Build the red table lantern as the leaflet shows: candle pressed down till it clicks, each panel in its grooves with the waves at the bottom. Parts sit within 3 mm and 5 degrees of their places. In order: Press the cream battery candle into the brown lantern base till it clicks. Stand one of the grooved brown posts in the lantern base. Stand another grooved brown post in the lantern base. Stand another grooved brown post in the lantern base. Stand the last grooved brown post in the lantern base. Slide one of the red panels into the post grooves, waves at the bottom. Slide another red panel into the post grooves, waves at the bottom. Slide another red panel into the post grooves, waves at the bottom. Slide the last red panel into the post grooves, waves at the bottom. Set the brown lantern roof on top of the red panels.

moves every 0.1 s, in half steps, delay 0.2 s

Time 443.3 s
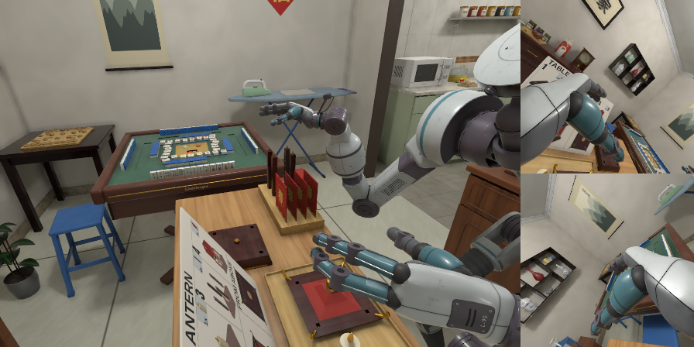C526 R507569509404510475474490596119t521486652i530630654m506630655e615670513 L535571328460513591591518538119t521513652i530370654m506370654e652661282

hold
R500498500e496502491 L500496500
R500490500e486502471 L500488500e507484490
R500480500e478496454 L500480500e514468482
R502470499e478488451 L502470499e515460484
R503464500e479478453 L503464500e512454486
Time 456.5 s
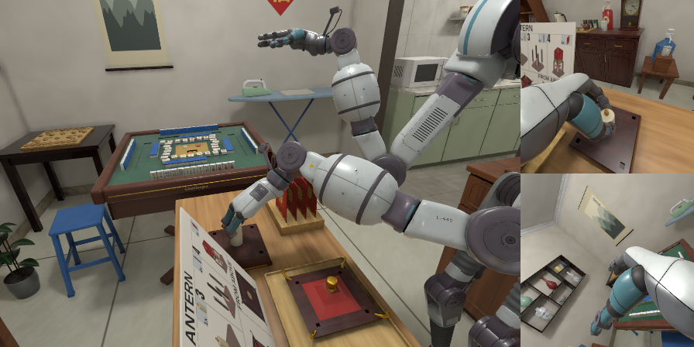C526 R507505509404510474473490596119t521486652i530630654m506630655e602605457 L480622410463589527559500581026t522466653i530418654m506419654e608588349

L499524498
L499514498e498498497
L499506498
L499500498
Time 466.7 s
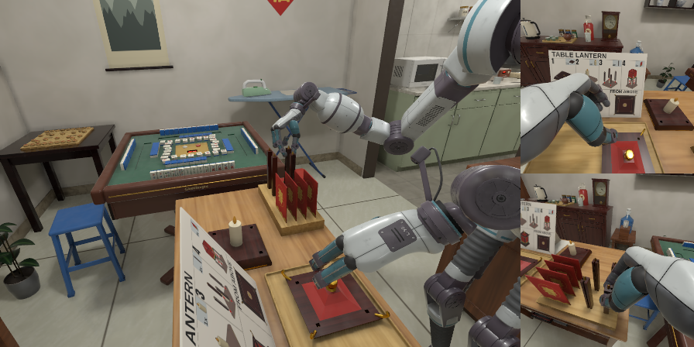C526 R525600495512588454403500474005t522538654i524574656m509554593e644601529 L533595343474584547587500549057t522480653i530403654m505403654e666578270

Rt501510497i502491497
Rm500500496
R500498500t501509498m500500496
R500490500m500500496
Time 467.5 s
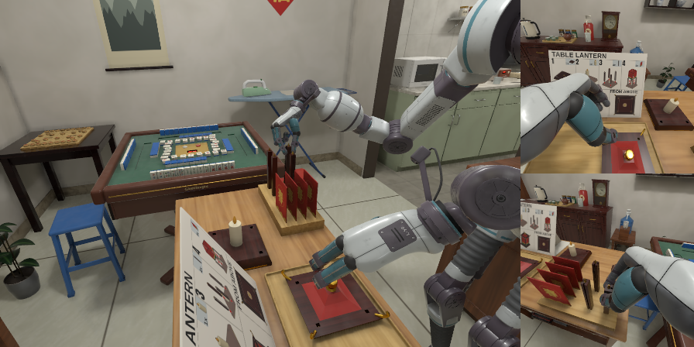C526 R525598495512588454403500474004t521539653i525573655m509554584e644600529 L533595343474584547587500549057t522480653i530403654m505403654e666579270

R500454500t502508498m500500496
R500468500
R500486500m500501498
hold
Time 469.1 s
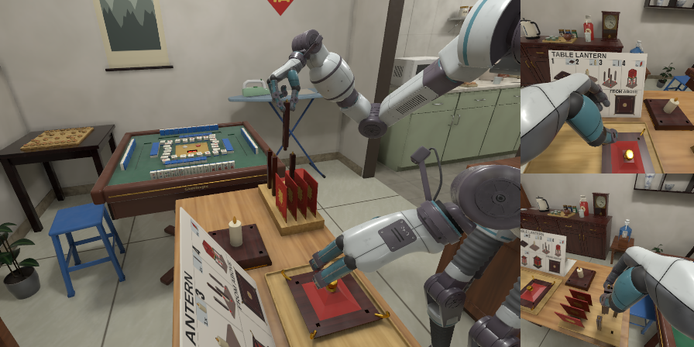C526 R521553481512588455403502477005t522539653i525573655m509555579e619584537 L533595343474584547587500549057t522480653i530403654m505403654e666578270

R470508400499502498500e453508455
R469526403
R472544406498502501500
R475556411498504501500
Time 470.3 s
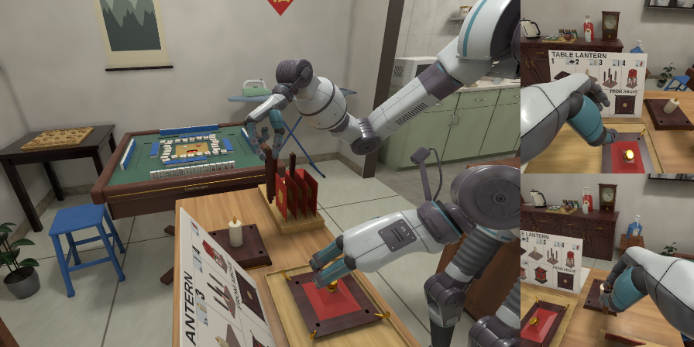C526 R503576423512588455402504481004t523539653i525573655m509555579e599592509 L533595343474584547587500549057t522480653i530403654m505403654e666578270

R477560420500502500500
R480556430
R487546452
R492530476
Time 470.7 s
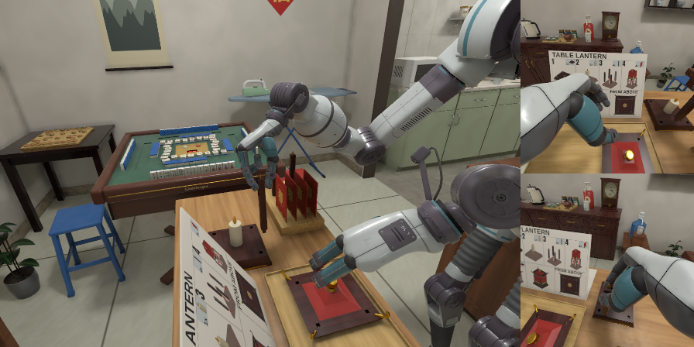C526 R498589405512588455402505482004t523539653i525573655m509555579e597597495 L533595343474584547587500549057t522480653i530403654m505403654e665578270

R497518490
R499512496
R500508500
hold
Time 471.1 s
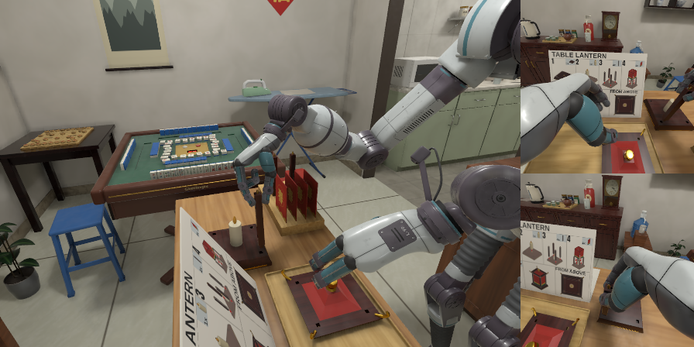C526 R496595399512588455402504483004t523539653i525573655m509555579e597599490 L533595343474584547587500549057t522480653i530403654m505403654e666578270

R500504500
R500504500
hold
hold
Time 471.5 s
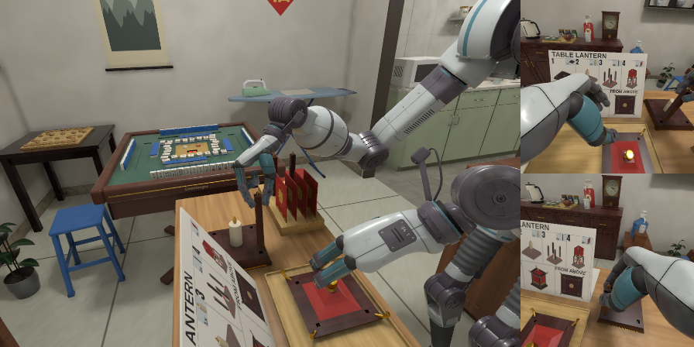C526 R496596399511588455402504483004t523539653i525573655m509555579e598599490 L533595343474584547587500549057t522480653i530403654m505403654e666578270

hold
R500508500
R500514497
R500514497
R499508498
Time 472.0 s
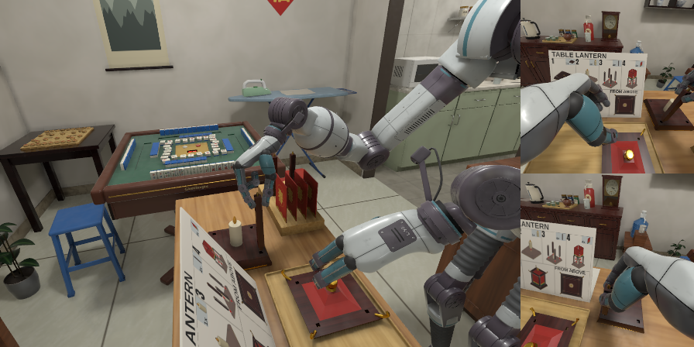C526 R496597399511588455402504483004t523539653i525573655m509555579e598599490 L533595343474584547587500549057t522480653i530403654m505403654e666578270

R500508500
R500510500
R500514500
R500514500t500508498
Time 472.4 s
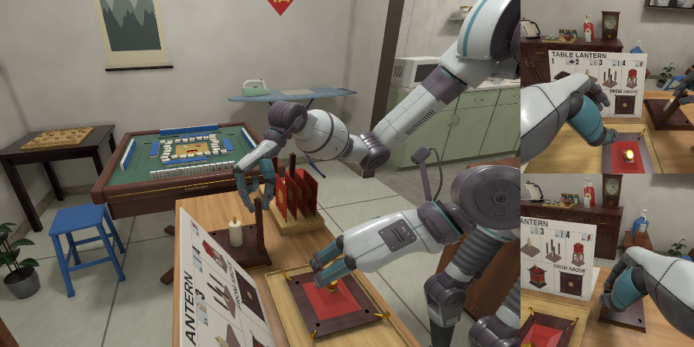C526 R496599399511588455402504483004t523539653i525573655m509555579e599600489 L533595343474584547587500549057t522480653i530403654m505403654e666578270

R500510500
hold
hold
R500494500
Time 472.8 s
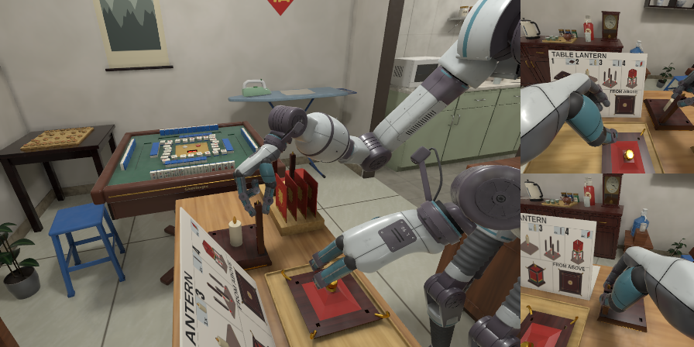C526 R496602399511588455402504483004t522539653i525573655m509555579e600601489 L533595343474584547587500549057t522480653i530403654m505403654e666578270

R500488500
R498484501
R500486500
R500492500
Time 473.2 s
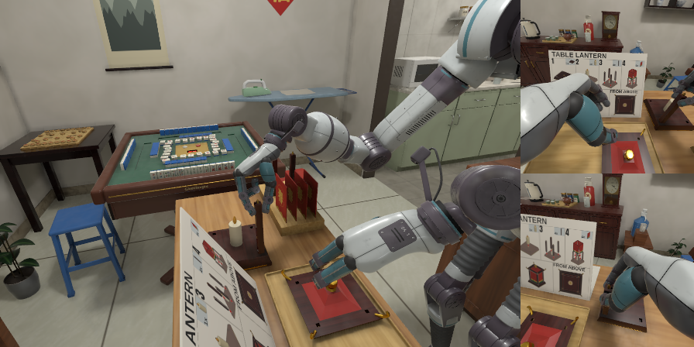C526 R496601399511588455402504483004t522539653i525573655m509555579e600600489 L533595343474584547587500549057t522480653i530403654m505403654e666578270

hold
R500498500
hold
hold
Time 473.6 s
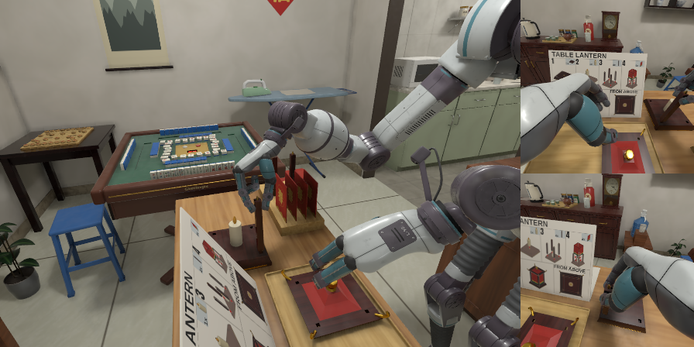C526 R496599399511588455402504483004t522539653i525573655m509555579e599600489 L533595343474584547587500549057t522480653i530403654m505403654e666578270

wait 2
R500504500
R500508500
R500510500
R500510500
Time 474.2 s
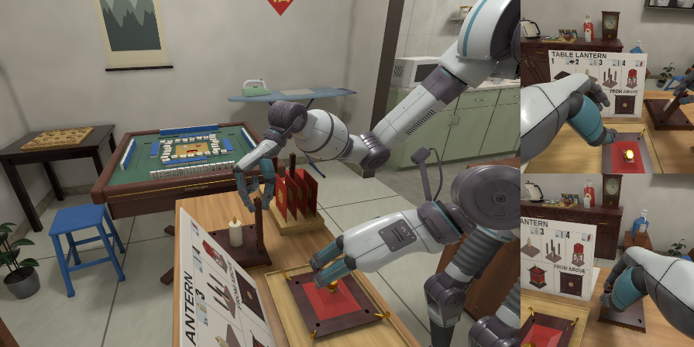C526 R496599399511588455402504483004t522539653i525573655m509555579e599600489 L533595343474584547587500549057t522480653i530403654m505403654e666578270

hold
R500504500
Rt502508498
hold
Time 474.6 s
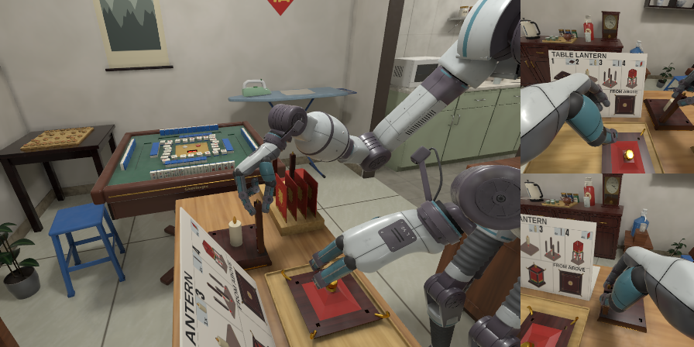C526 R496601399511588455402504483004t522539653i525573655m509555579e600600489 L533595343474584547587500549057t522480653i530403654m505403654e666578270

hold
R504504499501500504500
R509508496502500506500t501506498i500494498
R508506497t500502499i500498499
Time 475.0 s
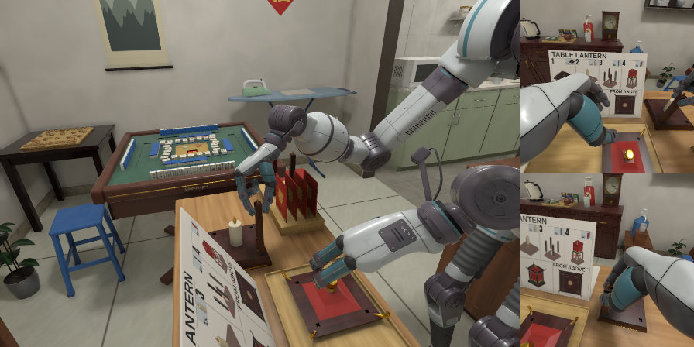C526 R496601399511588455402504483004t523539653i525573655m509555579e600601489 L533595343474584547587500549057t522480653i530403654m505403654e666578270

Rt500499500i500501500
hold
Rt500499500i500501500
Rt500499500i500501500
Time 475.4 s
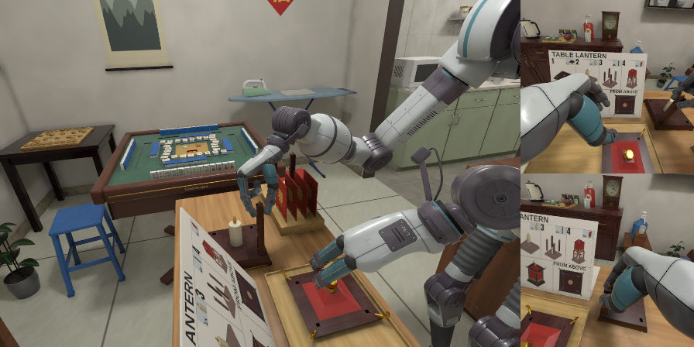C526 R497602398509589456402501483007t522538653i524574655m509555579e602601490 L533595343474584547587500549057t522480653i530403654m505403654e666578270

Rt500497500i500503500
Rt500494500i499508500m500499503
Rt499492500i498511500m500500505
Rm500500507
Rt499498500i499504500m500500508
